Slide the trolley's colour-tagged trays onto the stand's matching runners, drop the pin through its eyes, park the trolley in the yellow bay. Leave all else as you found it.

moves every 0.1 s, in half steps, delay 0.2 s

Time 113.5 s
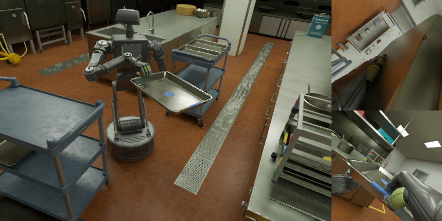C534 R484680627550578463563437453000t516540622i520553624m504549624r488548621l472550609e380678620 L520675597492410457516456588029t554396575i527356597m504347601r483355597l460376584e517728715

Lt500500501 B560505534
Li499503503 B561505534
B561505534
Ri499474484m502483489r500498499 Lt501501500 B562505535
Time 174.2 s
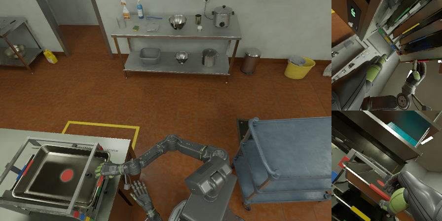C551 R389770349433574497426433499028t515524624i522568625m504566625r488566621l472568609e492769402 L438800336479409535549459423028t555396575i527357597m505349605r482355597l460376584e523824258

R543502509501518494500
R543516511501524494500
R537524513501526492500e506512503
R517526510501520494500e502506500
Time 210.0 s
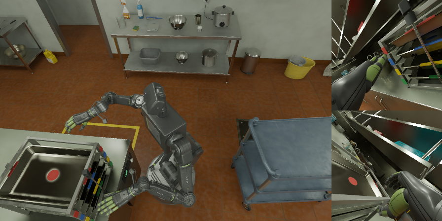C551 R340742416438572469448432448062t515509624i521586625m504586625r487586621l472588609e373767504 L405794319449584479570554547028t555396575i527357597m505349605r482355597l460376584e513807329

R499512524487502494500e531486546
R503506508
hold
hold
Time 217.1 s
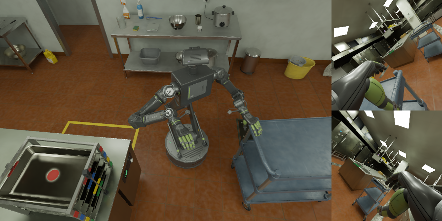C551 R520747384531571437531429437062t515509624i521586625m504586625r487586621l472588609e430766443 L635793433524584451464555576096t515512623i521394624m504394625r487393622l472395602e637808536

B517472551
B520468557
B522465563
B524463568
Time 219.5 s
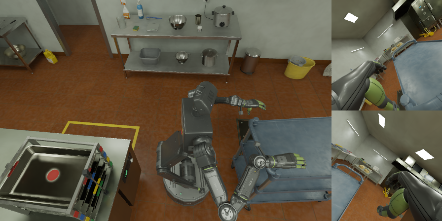C551 R653747356570571501571430501062t515509624i521586625m504586625r487586621l472588609e562766301 L658793481554584500416554500096t515512623i521394624m504394625r487393622l472395602e566808529

hold
hold
hold
hold
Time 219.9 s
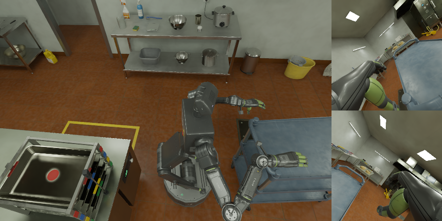C551 R656747358571571503571429503062t515509624i521586625m504586625r487586621l472588609e565766300 L658793483554584502416555498096t515512623i521394624m504394625r487393622l472395602e565808528

hold
hold
hold
hold
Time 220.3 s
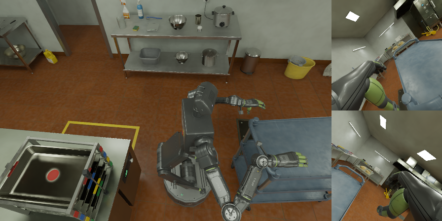C551 R656747358570571503571430502062t515509624i521586625m504586625r487586621l472588609e565766300 L658793483554584502416554498096t515512623i521394624m504394625r487393622l472395602e565808528

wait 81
R495510505502496502500i500499500m500499500r500499500l500499500 L496500501498502500500t500492501i500506501m500505500r500505500l500503502
R495526509503494504500 L492504501496506501500t500482501i500516501m500513500r500512500l501509505
R494552517505488509500 L488512499494512503500t500483501i500515501m500513500r500512500
R493576523506482513500t500501500 L484516498489518505500t500487500i500512500m500513500r500511500l501509504
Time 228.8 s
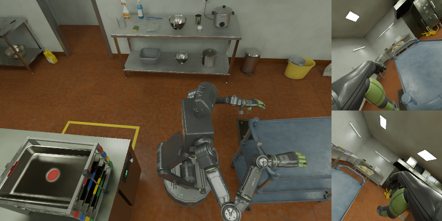C551 R656748358570571504571430503062t515509624i521586625m504586625r487586621l473588609e564766300 L658793483554584501416554498096t515510623i521396624m504395625r487394622l472396602e565808528

R491592527508478515500 L482520498487520506500m500511500r500512500l500509503
R490598529510476517500 L482524496487522508500i500505500m500505500r500505500l500508502
R490600531512476518500 L482524496485524508500t500498500i500501500m500500501r500505500
R492602531510476517500 L482522498485522506500i500502500m500502500
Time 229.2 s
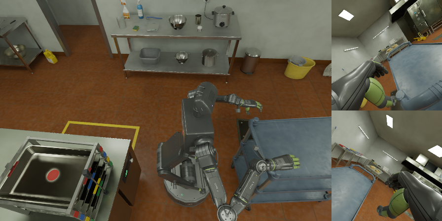C551 R654764363562577516577436509061t515509624i521585625m504585625r487585621l473587609e557766298 L655797482551585489414551505065t515492624i521413625m504411625r488410622l473408608e559806533

R492604531510476517500 L480524496485522506500t500500501
R492600531510476517500 L480524496487522506500
R490594529510478517500 L482520496487522506500r500501500
R493582525508480515500 L484518496487520506500
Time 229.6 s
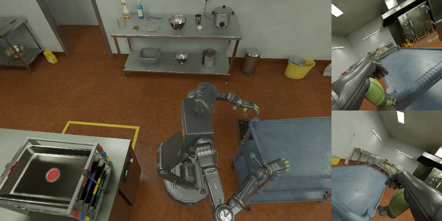C551 R653784370549582530582445518061t515509624i521585625m504585625r487585621l473587609e554770299 L651802480543586473413548513061t515491624i521415625m504414625r488414622l473413609e552802540

R494560519507486511500 L488512499491514505500
R497534512503492506500 L492508499496506501500
R495516505 L496502500496502500500
R496504501500498500500
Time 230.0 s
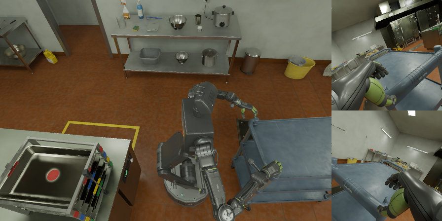C551 R651806377532584544584454527061t515509624i521585625m504585625r487585621l473587609e556774300 L648807478533585459414545523061t515491625i521415625m504416625r488415622l473413609e549796546

hold
hold
hold
hold
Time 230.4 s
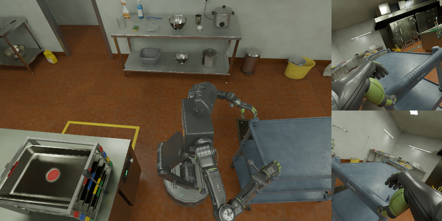C551 R650808377530584545584455529061t515509624i521585625m504585625r487585621l473587609e557774301 L648808478533584457414546523061t515491625i521415625m504416625r488415622l473413609e549795546

hold
R500496500 L498498500
L498500500502502500500
R498498500
L498498500500500500500
hold
R500502502 L498500498
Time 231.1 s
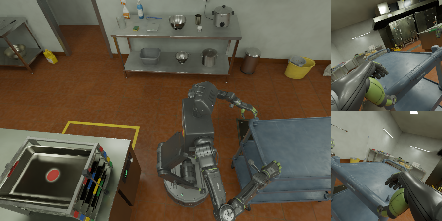C551 R651808377530584545584455529061t515509624i521585625m504585625r487585621l473587609e557774301 L648808478533584458414545524061t515491625i521415625m504416625r488415622l473413609e549795546

R501508506 L502508496
R502520512 L507520491
R506532519 L512530485
R507540521t500506500i500495500m500495500r500495500l500495500 L514538484t500496500i500505500m500505500r500505500l500506500
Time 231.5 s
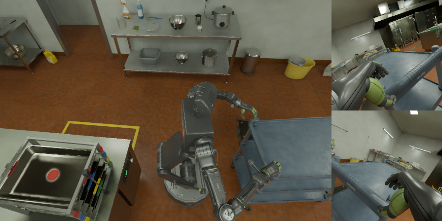C551 R651809378530584545584454529061t515509624i521585625m504585625r487585621l473587609e557775301 L648810477533584457414545524061t515491625i521415625m504416625r488415622l473413609e549796546

R509544523 L515540480
R509540523i500495500m500495500r500495500l500496500 L515538480i500505500m500505500r500505500l500506500
R512534520500502500500t500504500i500495500m500495500r500495500l500496500 L512536481t500496500i500505500m500505500r500505500l500506500
R510528517t500504500i500495500m500495500r500495500l500496500 L508530485498498500500i500505500m500505500r500505500l500506500
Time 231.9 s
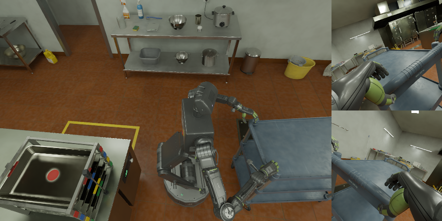C551 R653819383530584545584455529052t515514624i521581625m504581625r487581621l473583609e560783305 L652818473532584457414545524053t515488625i521420625m504420625r488419622l473418609e551801541

R504518513i500495500m500495500r500495500l500496500 L505518491t500496500i500505500m500505500r500505500l500506500
R501510506t500504500i500495500m500495500r500495500l500496500 L502508496t500496500i500505500m500505500r500505500l500506500
Ri500495500m500495500r500495500l500496500 L500502498t500495500i500505500m500505500r500505500l500506500
Rt500503500i500495500m500495500r500495500l500496500 L498500500t500495499i500505500m500505500r500506500l500505500
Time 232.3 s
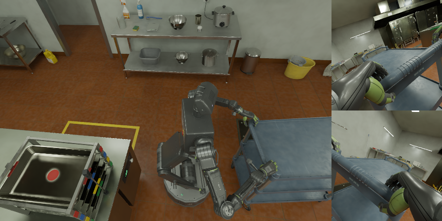C551 R655824385530584544585455528043t515518624i521576625m504576625r487576621l473579609e561790310 L654824470533584457414545523045t515485625i521425625m504425625r488424622l473424609e553805536

Rt500503500i500495500m500495500r500495500l500496500 Lt500495499i500505500m500505500r500506500l500505500
Rt500504500i500495500m500495500r500495500l500496500 Lt500495500i500505500m500505500r500506500l500505500
Ri500495500m500495500r500495500l500495500 Lt500496500i500505500m500505500r500506500l500505500
Rt500504500i500495500m500495500r500495500l500495500 Lt500496500i500505500m500505500r500506500l500505500
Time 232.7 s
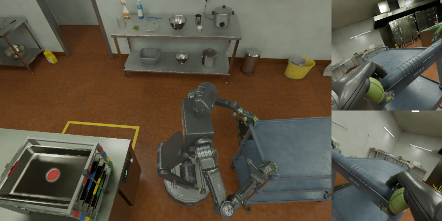C551 R656825386530584544585455528032t515521624i521569625m504569625r487569621l473573609e561791310 L654825470533584457414545523031t515478624i521432625m504432625r488432622l472432609e553806536

Rt500504500i500495500m500495500r500495500l500495500 Lt500495500i500505500m500505500r500506500l500505500
Rt500504500i500495500m500495500r500495500l500495500 Li500505500m500505500r500506500l500499500
Rt500504500i500495500m500495500r500495500l500495500 Lt500496500i500505500m500505500r500506500
Rt500504500i500495500m500495500r500495500l500495500 Lt499500500i500505500m500505500r500506500
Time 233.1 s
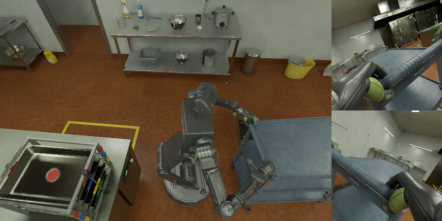C551 R656825386530584544585455528022t515526624i521562625m504563625r487563621l473567609e561791310 L654824470533584457414546523020t515473624i521438625m504438625r488439622l472436609e553806536

Rt500504500i500494500m500495500r500495500l499500500 Lt500501500i500505500m500505500r500501499
Rt499500500i500494500m500495500r500495500l500501500 Li500501500m500505500
Ri500499500m500495500r500501500 Lm500505500
Rt500502500i499497499m500497500r500499500l500499500 Lt500491498i500506498m500502499r500502499
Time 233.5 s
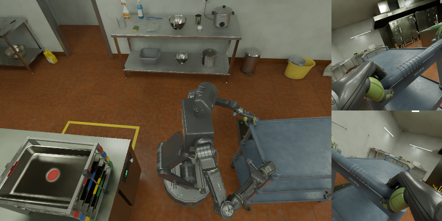C551 R656825386530584544584455528014t515529624i521558626m504557625r487558622l473564610e561790310 L654825470533584457414545523016t515473625i521441626m504443625r487442623l472434609e553806536

Rt502520494i499488495m500497497r501497499 Lt502473491i499516494m500506496r500504499l500501500
Rt504535485i498479491m501493495r501495498l500498499 Lt505459481i498524489m501510493r501506498l500502500
Rt506545476i498473487m501489493r501492497l500496499 Lt506457477i498526487m501512493r501508497
Rt505541478 Lt505459478l500503500
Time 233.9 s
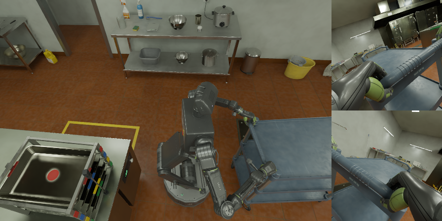C551 R656825386530584544585455528010t515530624i521557626m504553625r487558622l473565610e561790310 L654825470533584457414545523010t515470624i521443625m504446625r487441622l472434609e553806536

Lt505461479r501507497l500504499
Rm500492496 Li498524489m501510495
Lr501507497 B499499501
R498492498500500500500r501494497l501495499 B498495506
R496492498 B496489513
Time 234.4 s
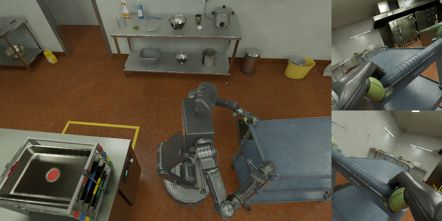C551 R656825386530584545584455529004t516534623i521555625m505551623r488555621l473565609e561791310 L654825470533584457414545523005t516467623i521445624m504448624r488443621l473435609e553806536

Lt505462480i498526487 B494483521
Rm500494496l500497500 Lt506461479i498526488r501507497l500503500 B492477528
R499492496 B490471534
Ri498478489m500496498r500497499l499498500 B488466540
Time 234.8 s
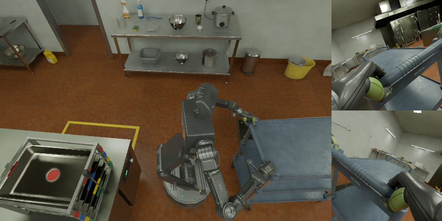C551 R655826386528584546583455532004t517533623i521554625m505549623r488554621l474563609e563790307 L653826470534584458413546521006t515465622i521443625m505447625r488441622l472432609e548806532

Rt504541478i499477489m500495497 B487462546
B486456552
B485452557
B484448561
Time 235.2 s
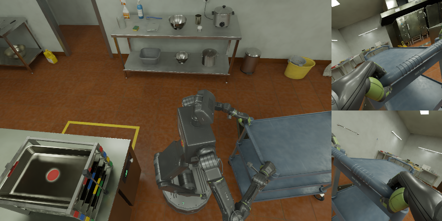C551 R653826386522584549579455541003t518532623i521552624m505548622r488552620l473561609e572790296 L642826469539584462411545510006t515464622i522442626m505446625r488440623l473430610e532806519

B483444565
Lt505462479r500507497 B483441568
Ri499476488m500494497r500496498l500497500 B482439571
B481436573
